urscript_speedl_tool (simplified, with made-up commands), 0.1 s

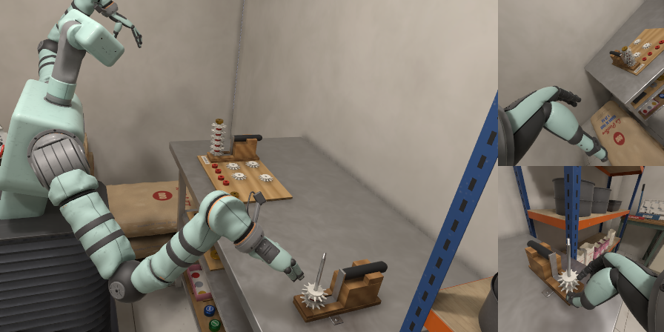R 152 523 614, 51 76 40, 62 0 -79, 16, tips 13 19 104, 13 59 105, 5 36 61. L -444 245 1482, 0 100 0, -92 0 -38, 81, tips 13 10 103, 18 -89 104, 3 -89 105. Base. Camera 619, 5 43 90, 99 -11 0

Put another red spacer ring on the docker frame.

right: speedl(in_tool([0.001, -0.020, 0.005, 0.00, 0.00, 0.00]), a=5)
right: rq_move(203)
right: set_thumb([0.000, 0.000, 0.000])
right: set_index([0.000, 0.000, 0.000])
right: set_middle([0.000, 0.000, 0.000])
left: speedl(in_tool([0.000, 0.000, 0.000, 0.00, 0.00, 0.00]), a=5)
left: rq_move(0)
left: set_thumb([0.000, 0.000, 0.000])
left: set_index([0.000, 0.000, 0.000])
left: set_middle([0.000, 0.000, 0.000])
set_base([0.000, 0.000, 0.00])
